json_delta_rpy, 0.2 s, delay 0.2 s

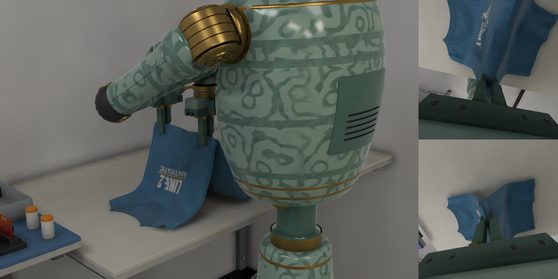R 479 11 201, 0 0 -100, 0 -100 0, 8. L 297 16 200, 0 1 -100, 1 -100 -1, 11. Base. Camera -793 1041 614, 70 -66 -27, -69 -72 -2

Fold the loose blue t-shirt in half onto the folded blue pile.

{"right": {"position": {"x": -0.5, "y": -0.3, "z": 3.5}, "grip": 0.04}, "left": {"position": {"x": -0.4, "y": -0.5, "z": 3.3}, "grip": 0.05}}
